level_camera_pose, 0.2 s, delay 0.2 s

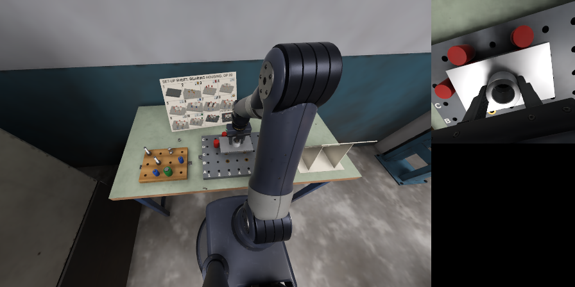R 107 610 439, 0 100 0, 99 0 11, 50. Base. Head -5 55. Camera 695, 0 82 57, 100 0 0
R527653360500600500599500511050 B500500500 E500500

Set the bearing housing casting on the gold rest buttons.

R526653360500600500599500511040
